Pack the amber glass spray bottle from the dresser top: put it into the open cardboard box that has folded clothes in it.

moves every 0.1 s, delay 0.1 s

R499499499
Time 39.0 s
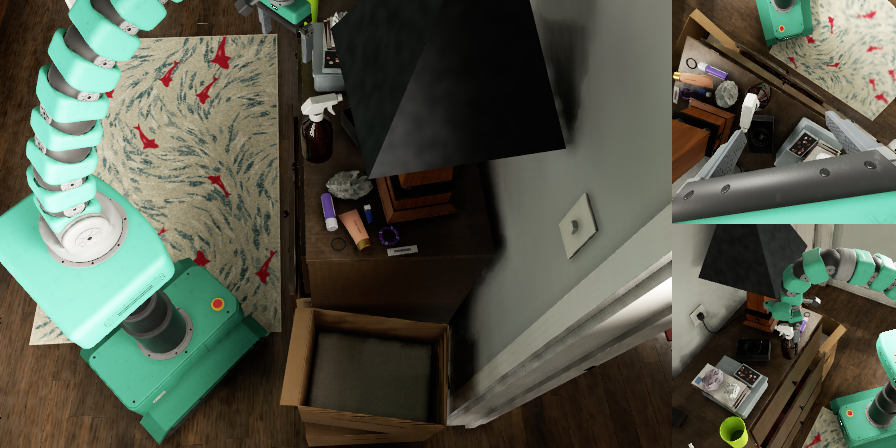C563 R481718470500600500425500567110e433649435

R498499498501502499500
R497500496504504497494
R496502493506507493500
R495503490508510491495
R495504488509512489500
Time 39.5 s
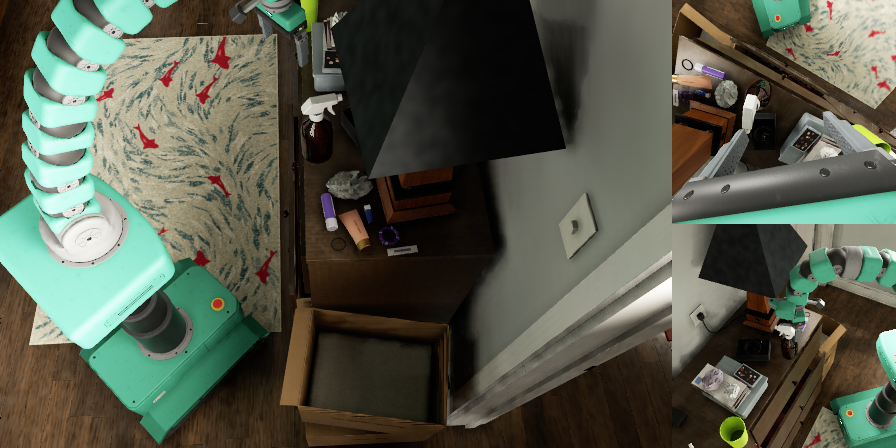C563 R480719468507600505431501572099e429646430

R497506486510512489493
R499507485509513488500
R503509484508513488495
R506511484507513488500
R511513482507513488497
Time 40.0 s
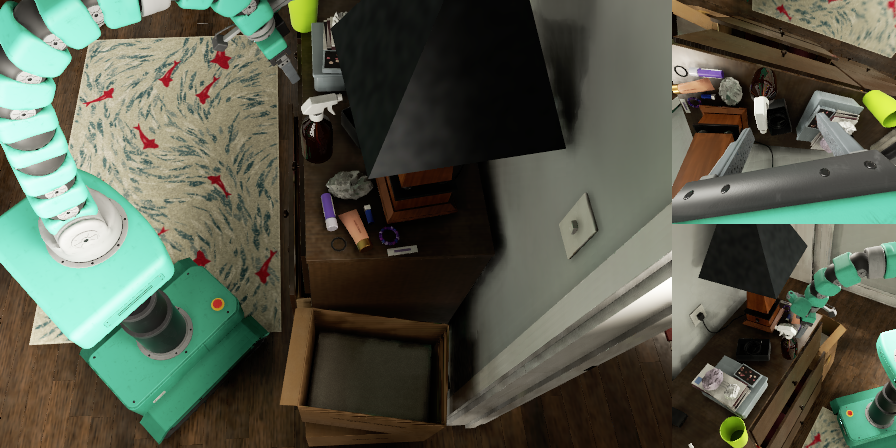C563 R480724461530594517449500586087e414642418

R512513483505512489500
R512513484504511490500
R510510488503508491500
R507507490502506494500
R504504494501504496500
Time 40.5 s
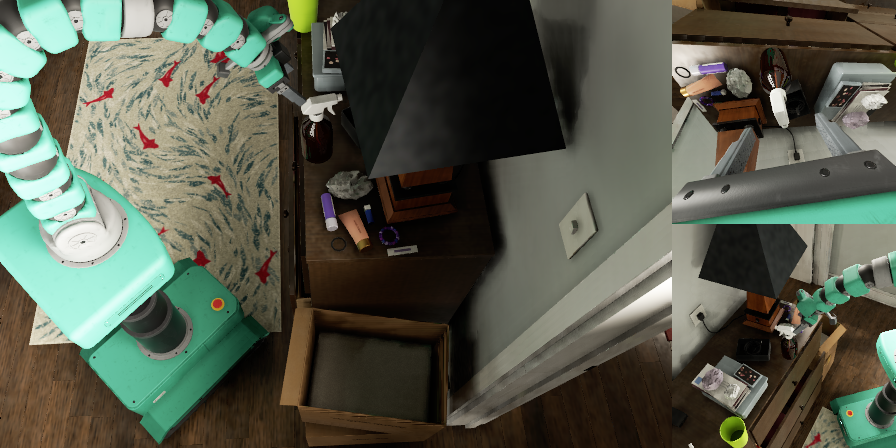C563 R486731453550585518467500594084e407645417

R503502497
R501500498500501499500
hold
hold
hold
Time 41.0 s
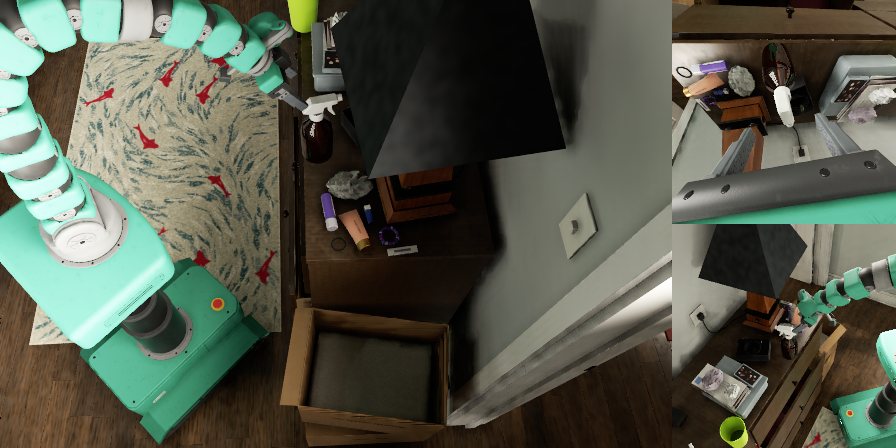C563 R487733452553583517470500595084e406647418

hold
hold
R499498499
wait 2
R500498500
hold
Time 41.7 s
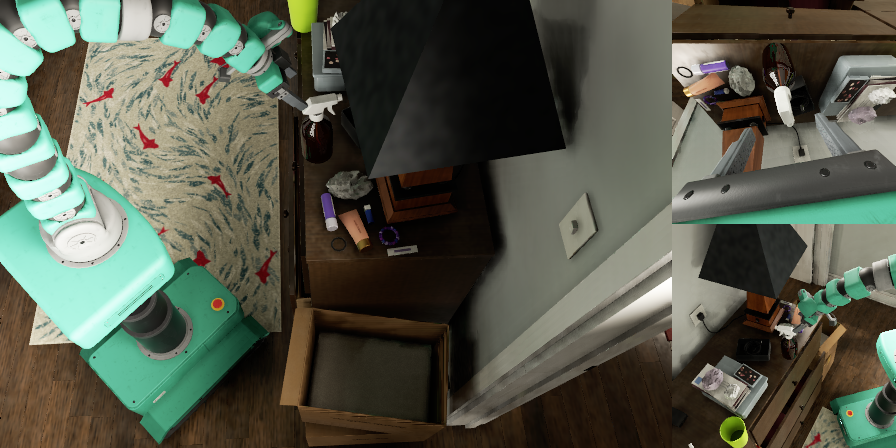C563 R487732452553583517470500595084e405647418

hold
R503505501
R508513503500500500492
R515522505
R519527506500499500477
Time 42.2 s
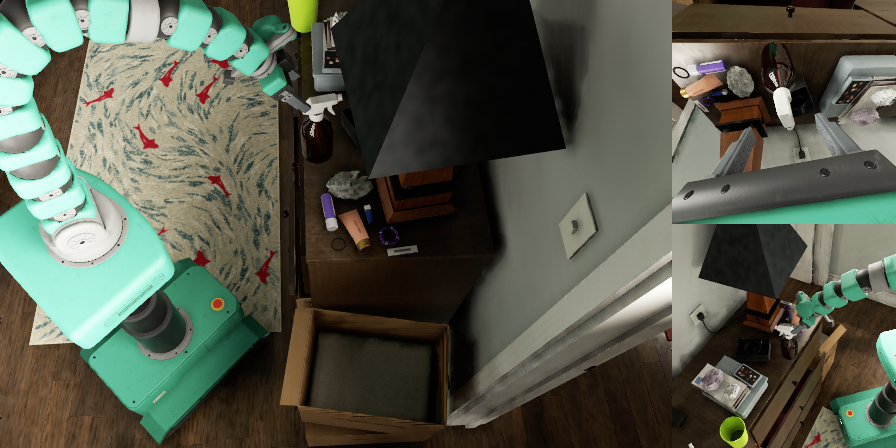C563 R490738453552584517470500595076e410649421

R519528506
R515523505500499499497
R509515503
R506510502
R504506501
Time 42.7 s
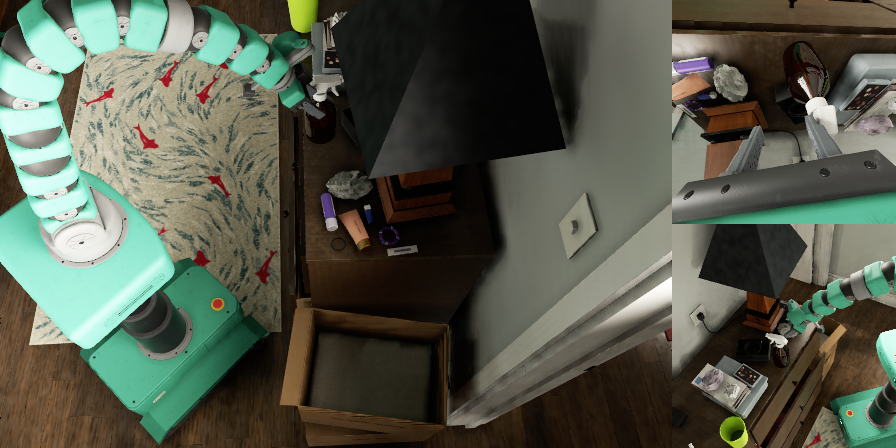C563 R497749456552583517469500595058e420656425

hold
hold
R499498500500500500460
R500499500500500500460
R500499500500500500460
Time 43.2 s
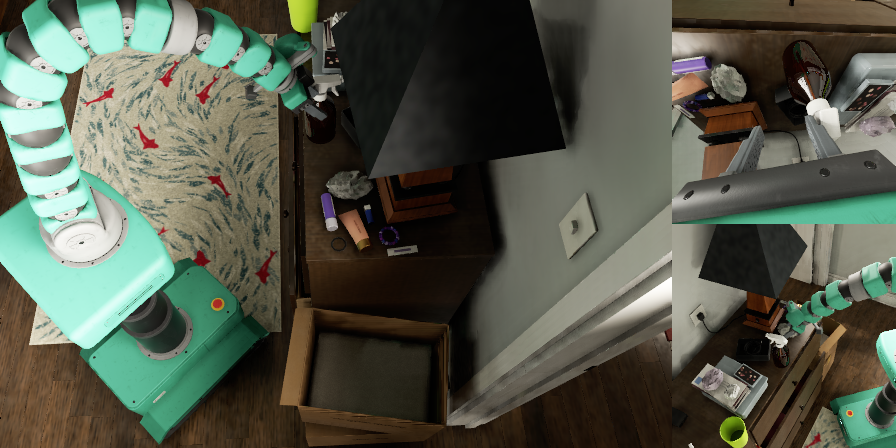C563 R498749456553583517469500595058e421656425

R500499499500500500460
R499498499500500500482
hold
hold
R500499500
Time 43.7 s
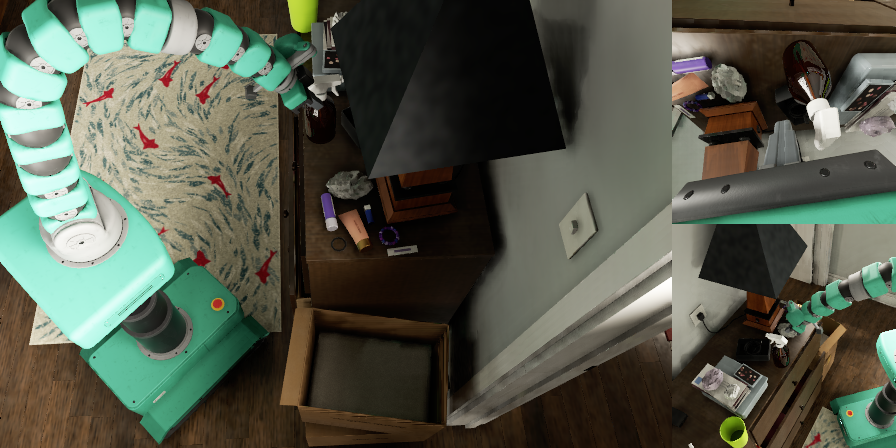C563 R498749456553583517469500595000e421656425

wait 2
R494490498
R488481496500500500511
R482470494
R480466494500500500540
R481467495500500500540
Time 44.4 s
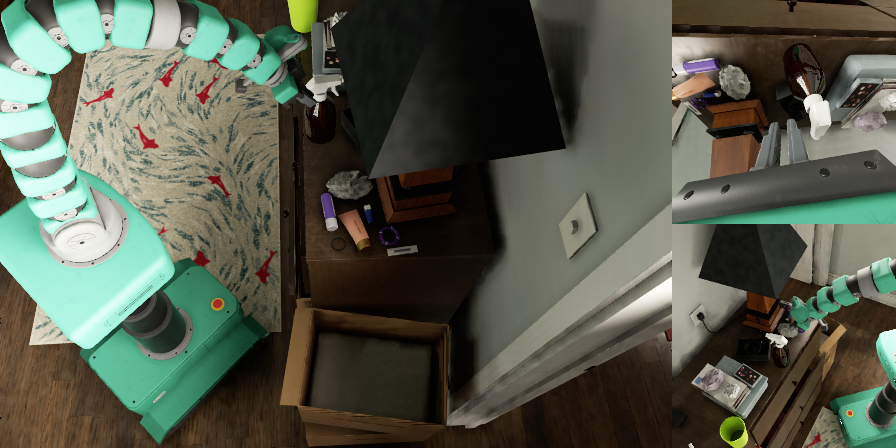C563 R491739453553583517469500595040e411650421

R485476495500500501540
R492485498500500501532
R495491499
R498496499
hold
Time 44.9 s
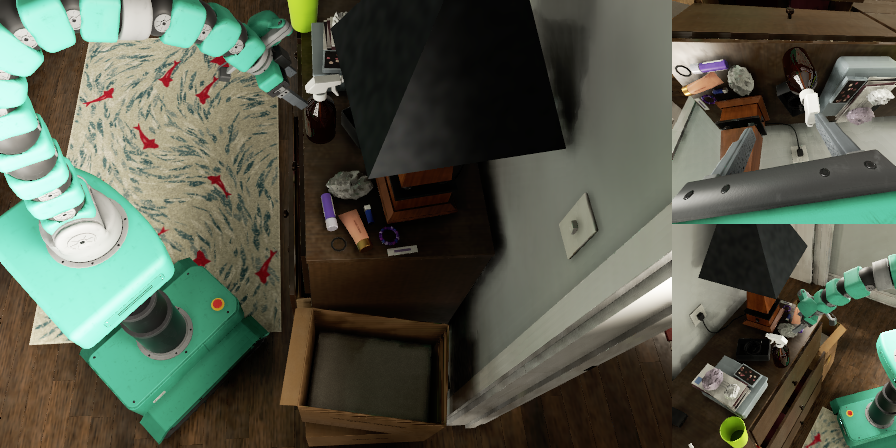C563 R487732452552583517469500595083e406646418

hold
hold
R501500511500501500500
R503502524500502499500
R507507535500503499500
R510512536500503499486
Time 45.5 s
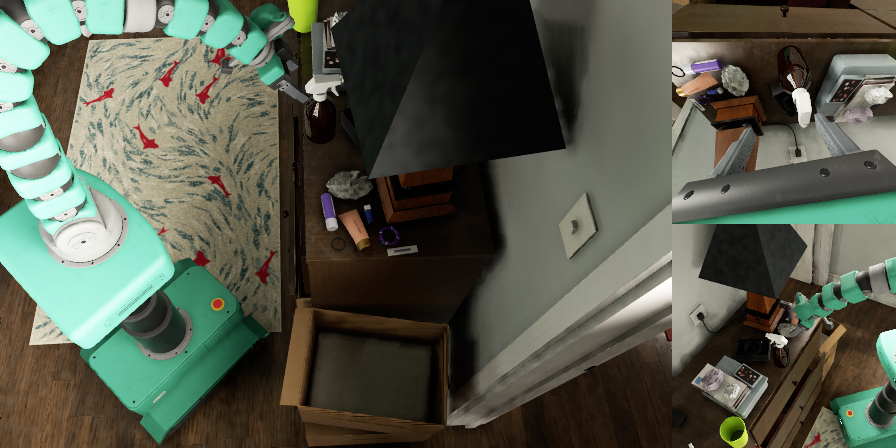C563 R488733459553583516471501596083e406647423

R516522529501503500500
R521529519501502499476
R520529509501501499500
R515523504
R510514501
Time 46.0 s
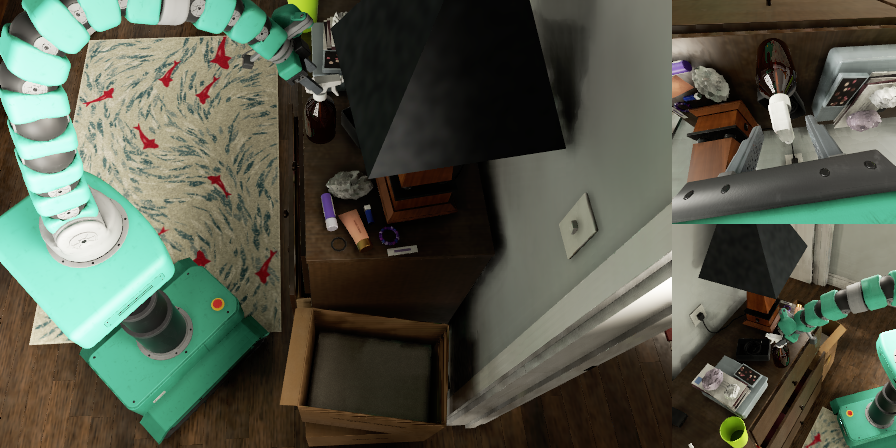C563 R497746470554583513475501597059e415657439

R506509500
R503505500
hold
hold
R499498499500500500460
R499499499500500500460
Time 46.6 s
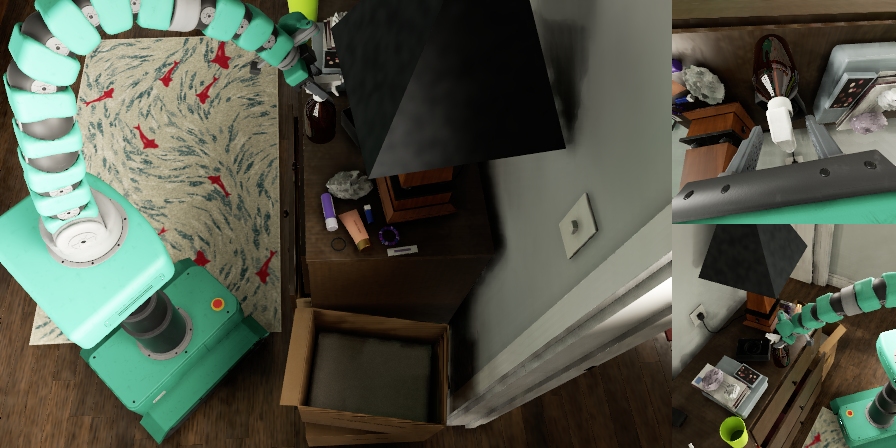C563 R499749470554583514475500597059e419660440

R500499500500500500460
R500499500500500500460
R500499499500500500476
hold
hold
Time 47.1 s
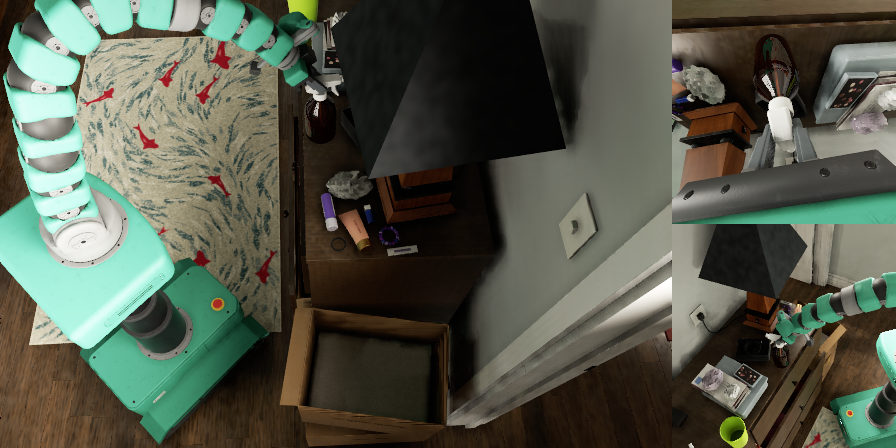C563 R499749470554583514475500597024e419660440

R499499500
hold
hold
R498493499
R496486499
R494477499
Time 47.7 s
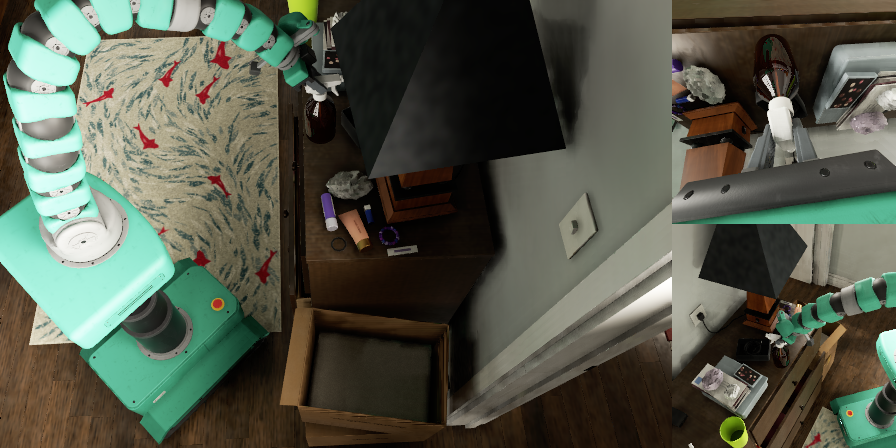C563 R499749470554583514475500597024e419660440

R494473500
R494473499
R495477499
R498484500
R499490500
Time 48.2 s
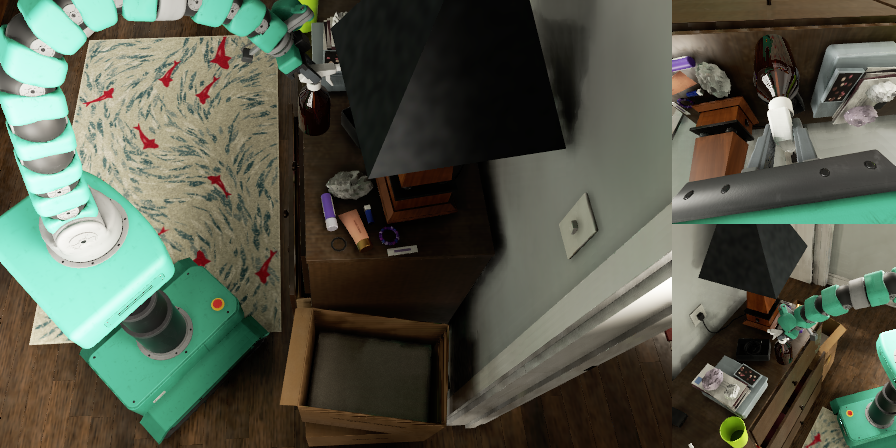C563 R496738470553584514475500597024e414654437

hold
R499495500
R499496500
hold
R499496497
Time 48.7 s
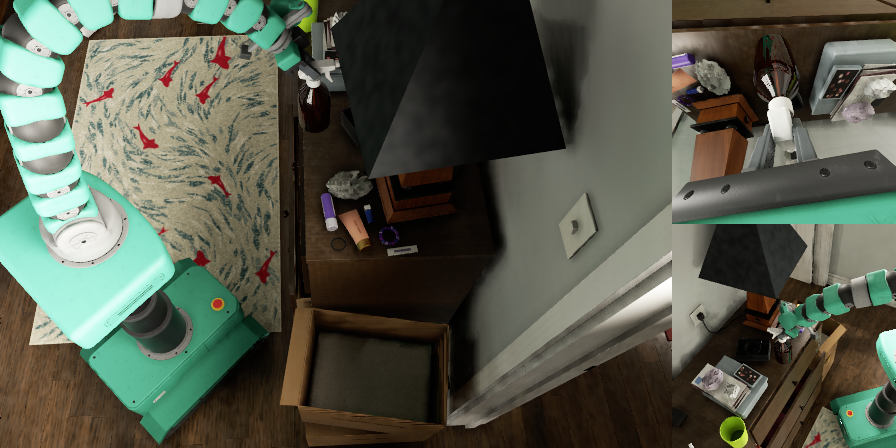C563 R496737470554583514475500597024e413653436

R496493487500501499500
R494489474500502499500
R490485459500503500500
R489485449500503501500
R490483444500504501500
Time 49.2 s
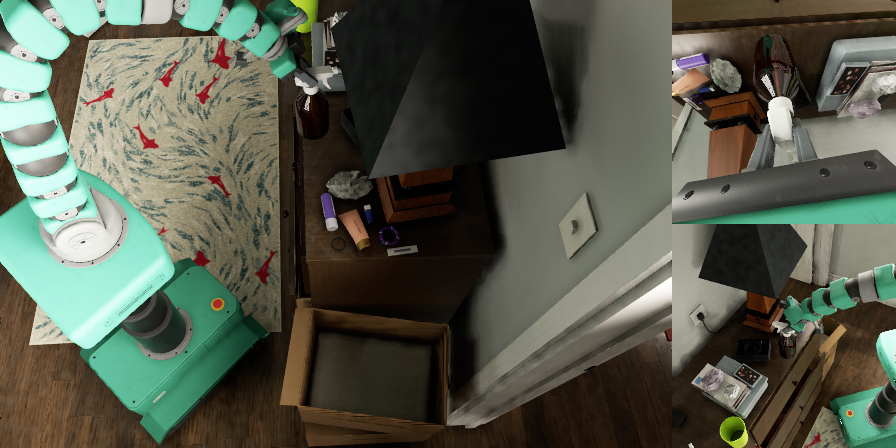C563 R493733457555582513477500597024e408648425

R491484443499504501500
R493486444499504500500
R494487442500504499500
R496489442500504501500
R499490442500504500500
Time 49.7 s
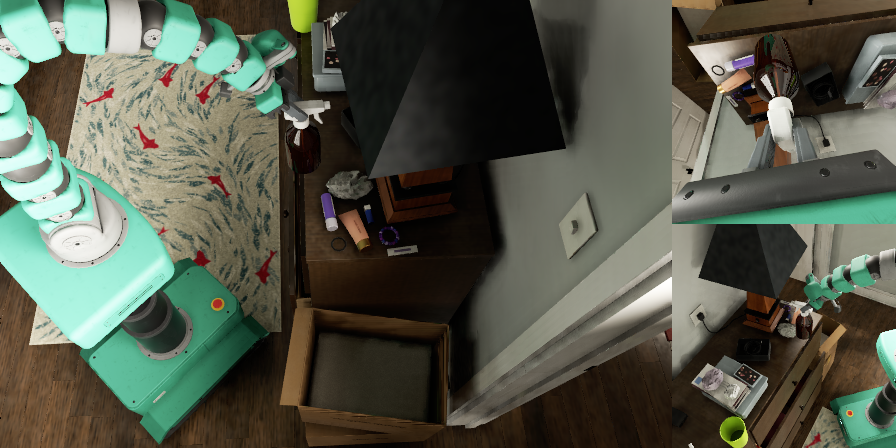C563 R490727430555583510483500599024e403644408

R501492442499504500500
R504495441499503500500
R506499441500503500500
R509502442500503499500
R510506443499504501500
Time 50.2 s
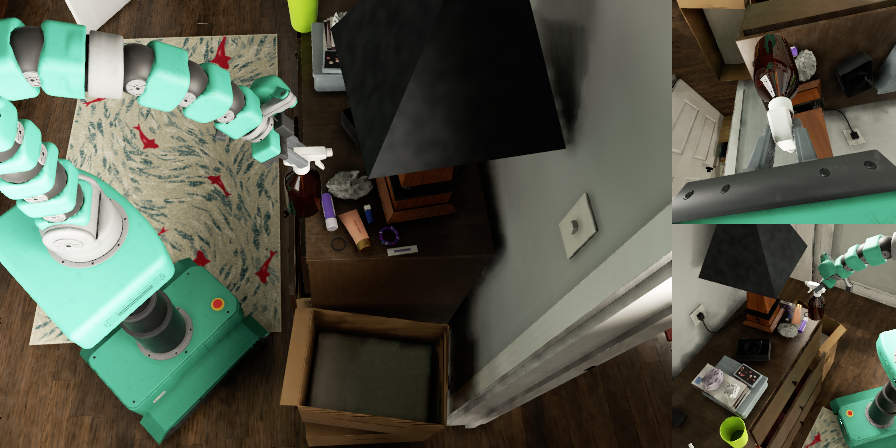C563 R492725400556583507488499599024e403643386

R513510444499504501500
R515513446500503499500
R515516446500503500500
R515521449500503501500
R517527453499503500500
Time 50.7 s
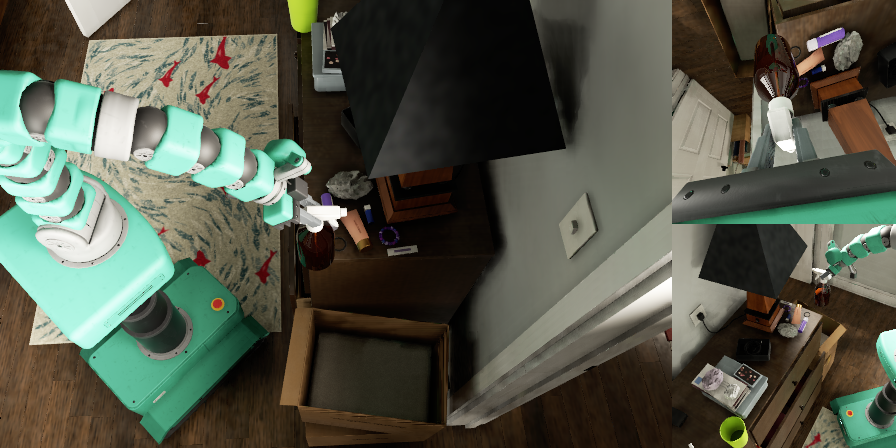C563 R500732372556583504493500600024e410648367

R516532457499503500500
R517536461
R518541467501502501500
R516543471500503501500
R516546475
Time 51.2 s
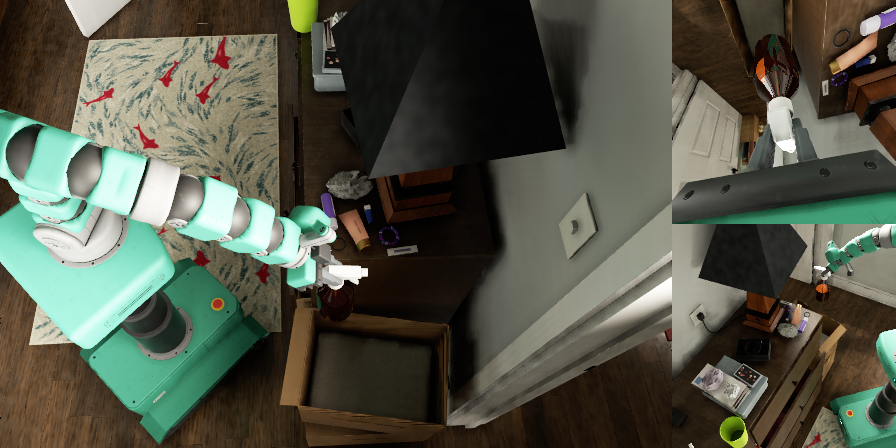C563 R511750351557582502497500600024e424661351

R515548478500502502500
R515549481501502502500
R515549483500502501500
R514550485500502501500
R513552487
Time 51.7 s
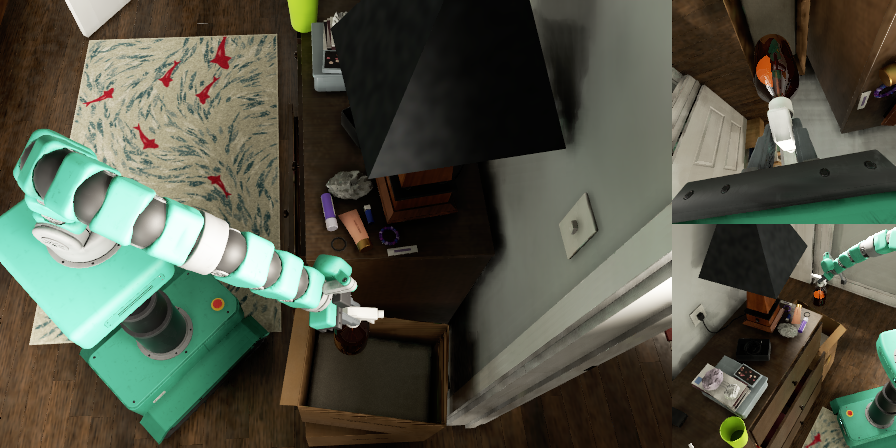C563 R520776340557582499501500600024e440679342

R513552489
R511553491501502501500
R512552491
R511550492500501501500
R507540495
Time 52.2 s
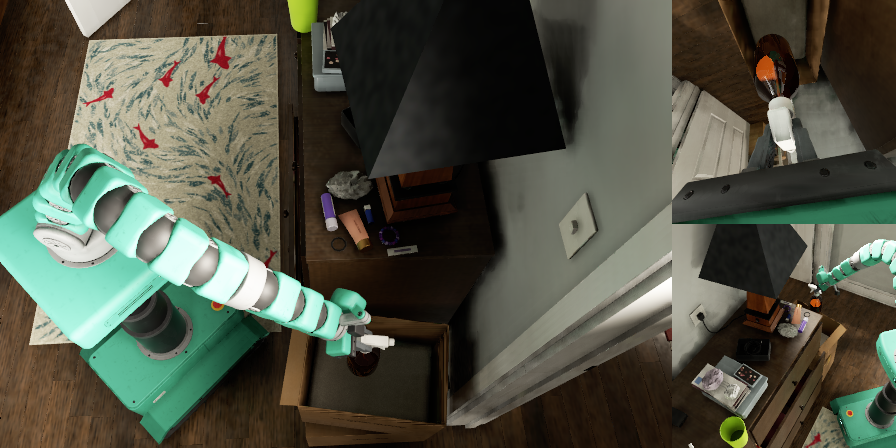C563 R530808333557582498503500600024e456708336

R504528497500501500500
R502523497
R503523498
R504523497500501500500
R504527497
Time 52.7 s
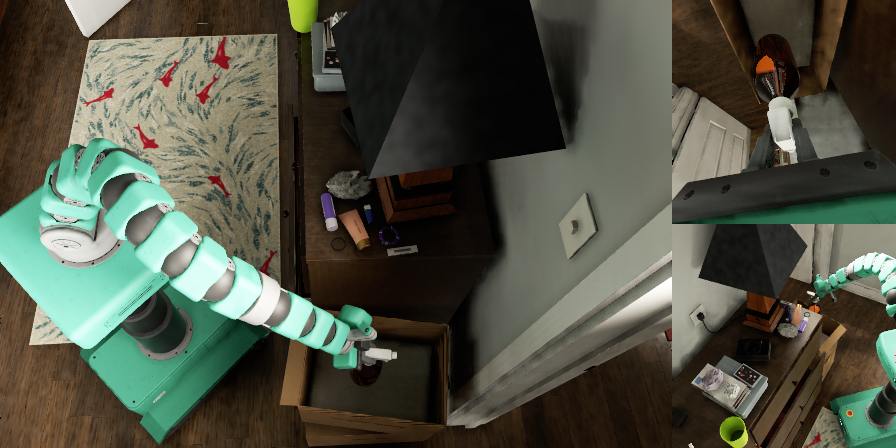C563 R532822332555583498504500600024e457722338

R503530497
R504529498e515529516
R505532498e517531516
R503536499e517536519
R502539500e517539519
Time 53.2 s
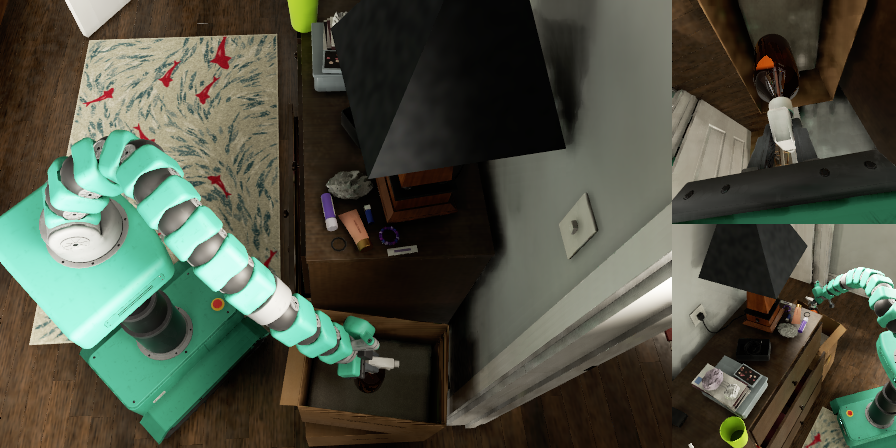C563 R535839330556583498505499600024e463738347

R501539499e515539517
R500541501e514539513
R500541502500500500500e513538507
R500539501500500500500e511535503
R498534501
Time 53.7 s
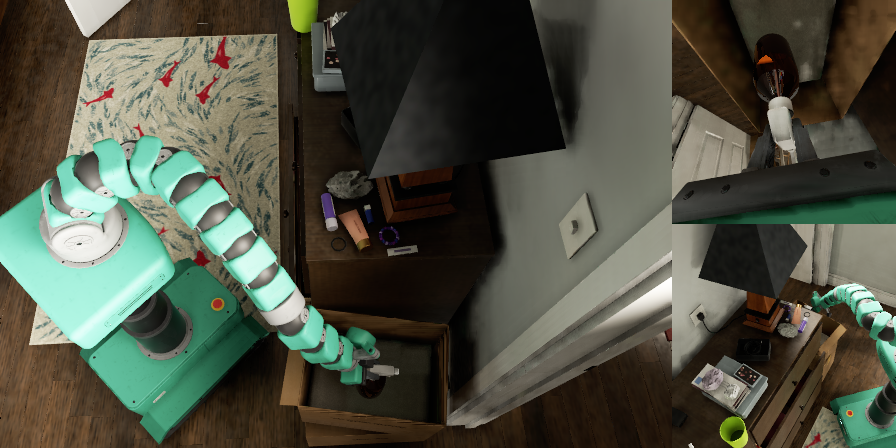C563 R536861330556583497506500600024e470760356

R498526502
R497517501
R497509499
R499503501
Re504490484
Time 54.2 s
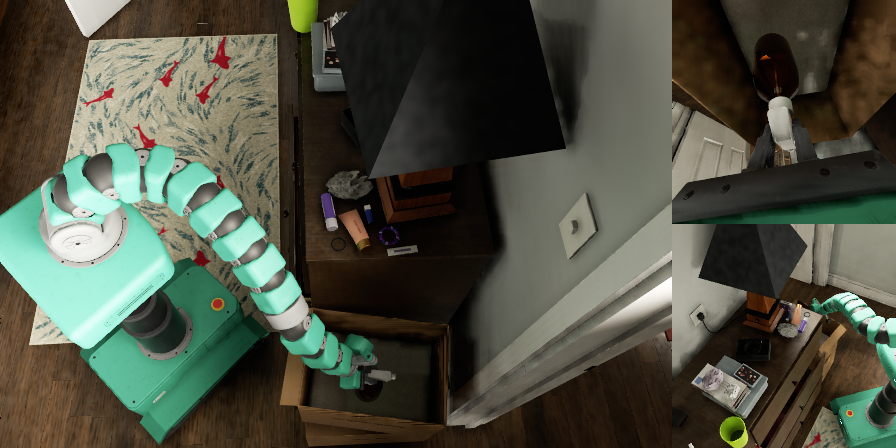C563 R536875330556583496506500600024e472773359

hold
hold
hold
R499499498
R499500500
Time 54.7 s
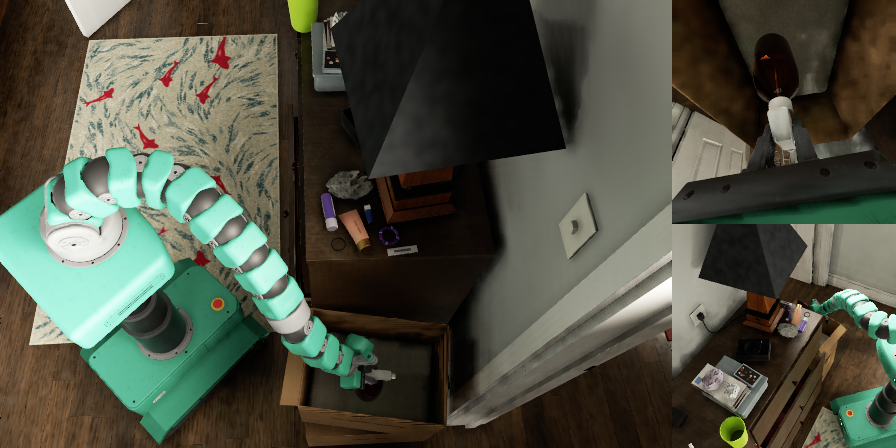C563 R536875330555583497506500600024e474771355

R500502500
R499503500
R499503500
R499501501
R500500500
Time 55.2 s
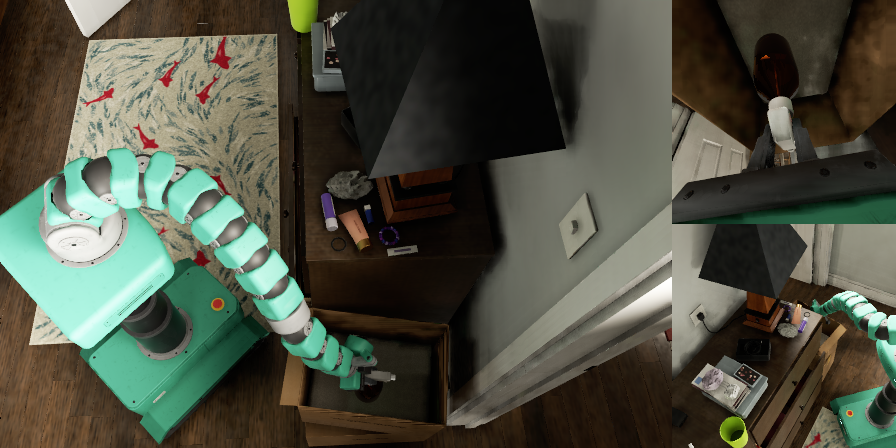C563 R536878330556583497506500600024e474774356

R500501500
R499501500
R499501501
R499501501
R499501500
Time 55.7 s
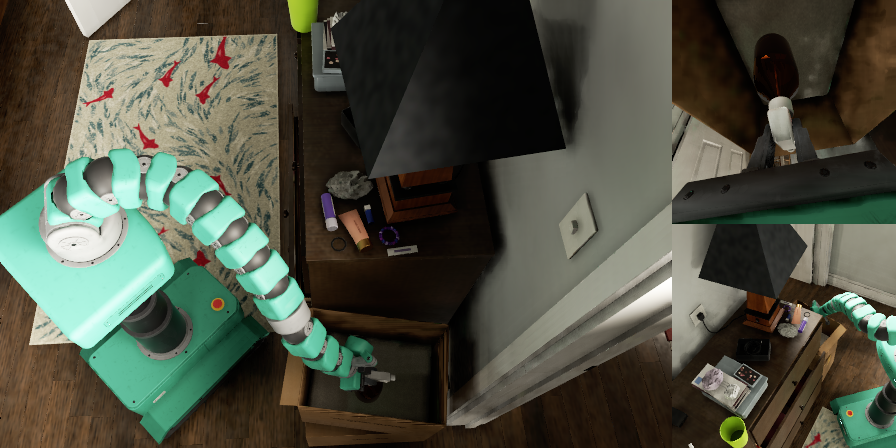C563 R536880330556583497506500600024e474777357

R499501500
R499501500
R499501500
R500497500
hold
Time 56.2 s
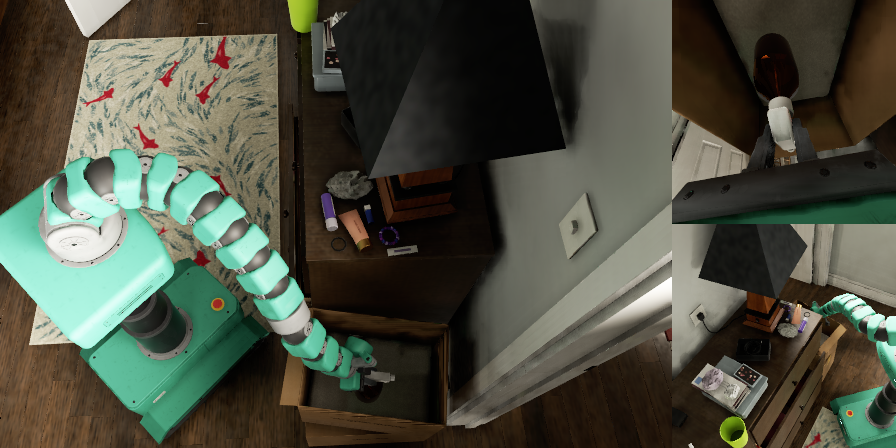C563 R536881330555583497506500600024e474778357

hold
hold
hold
R499499500
R499502500500500500533
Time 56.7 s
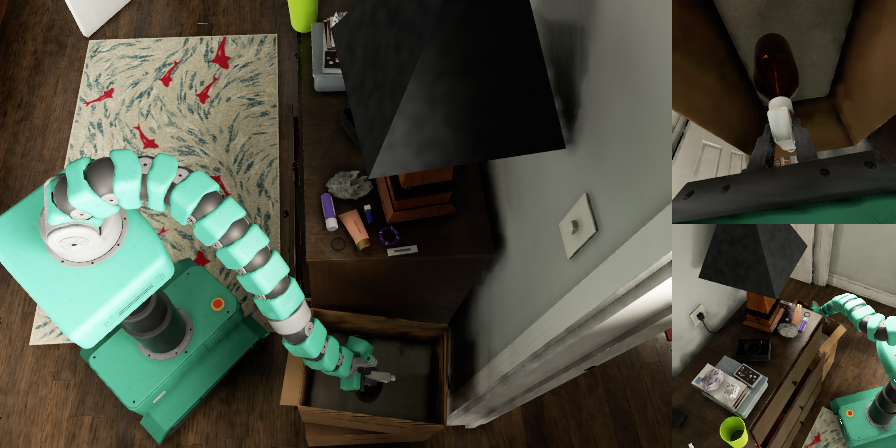C563 R536881330556583497506500600024e474778357

R500502500
Re501500496
hold
hold
hold
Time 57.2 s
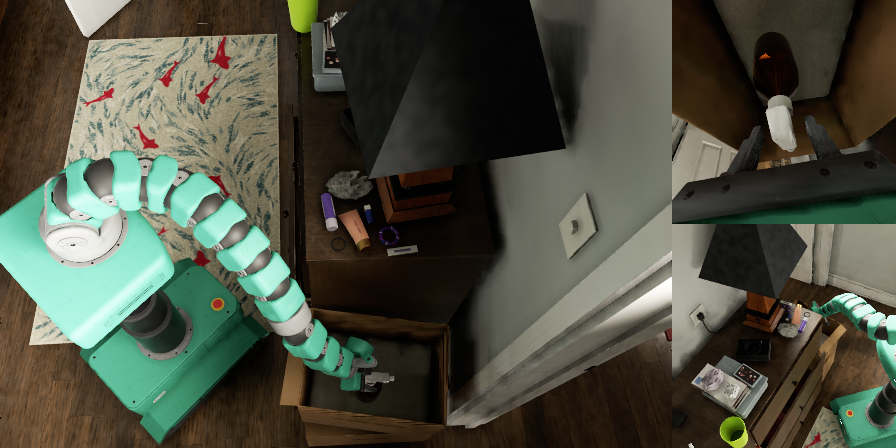C563 R536882330555583497506500600057e474778356

R499497500
R494491500
R490483499500500500510
R486475500500500502500
R484468500500500503536
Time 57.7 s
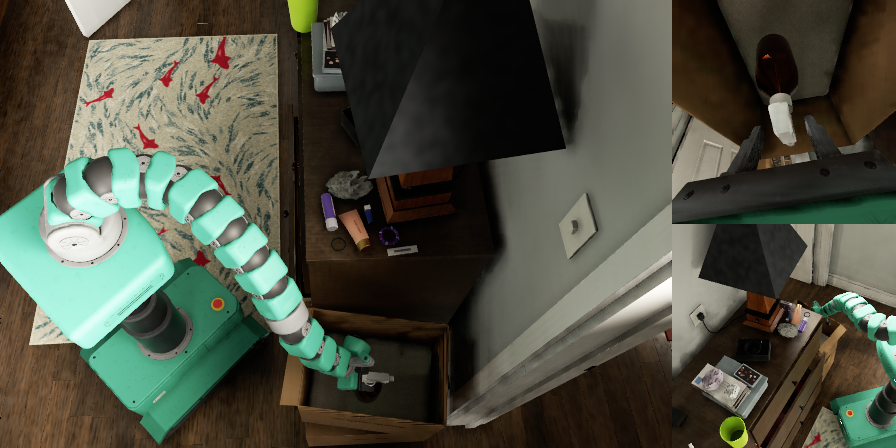C563 R534879330555583497506500600057e473774356

R485466500500500504500
R489466501501500505500
R492464499501500505517
R494461500501500505500
R497459501501500505500
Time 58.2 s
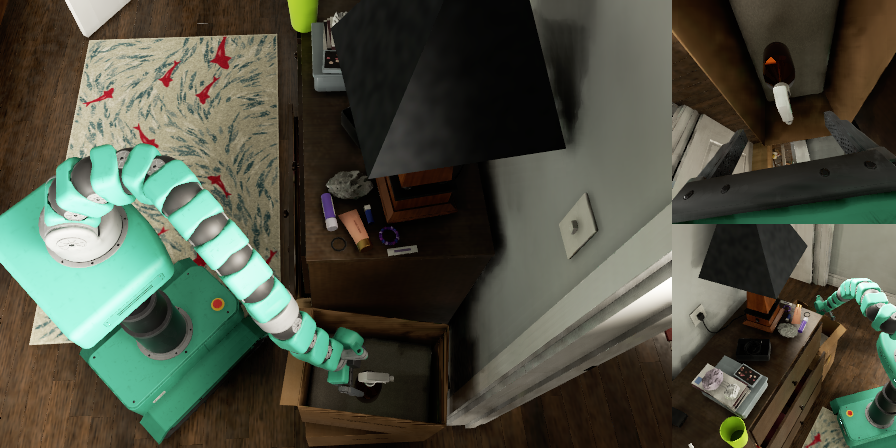C563 R526860331550587496506501600110e468747344

R497461498501500505500
R497466499501500504500
R497475498501500503500
R497482500501499502500
R498491499501499502500e501491498
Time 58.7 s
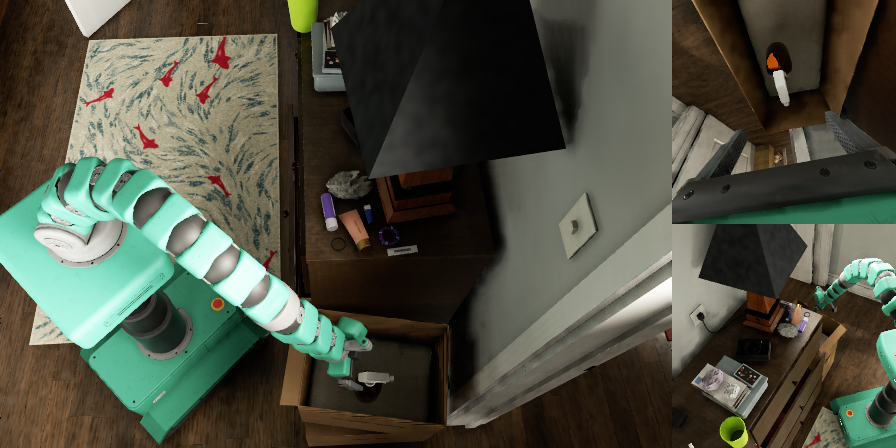C563 R525844331545589496506501600110e469731339

R499496500501500501500
hold
hold
hold
hold
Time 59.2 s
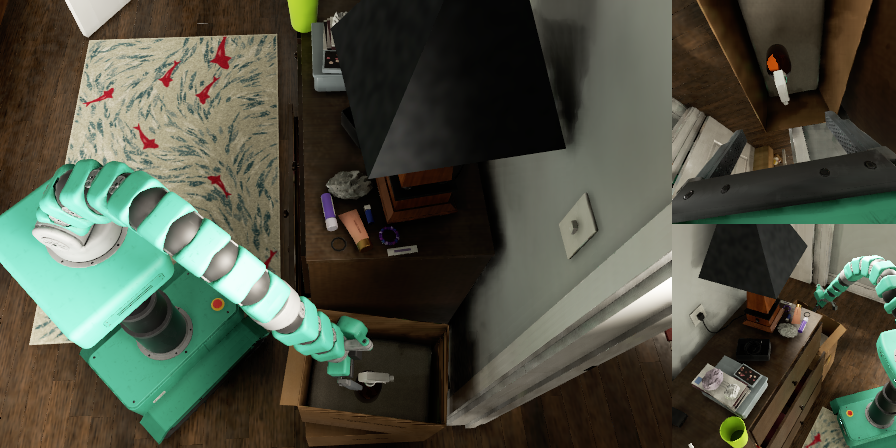C563 R525842331544590497506500600110e470729339

hold
hold
hold
hold
hold
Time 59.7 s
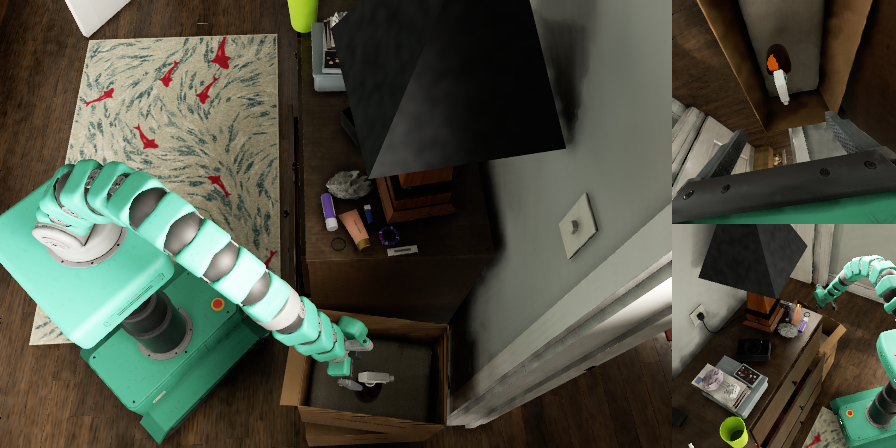C563 R525842331544590497506500600110e470729339

hold
hold
hold
hold
hold
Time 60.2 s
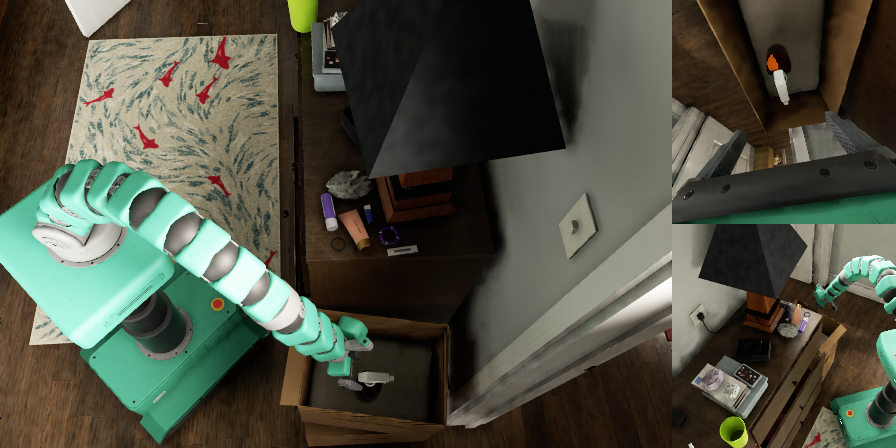C563 R525842331544590497506500600110e470729339

done
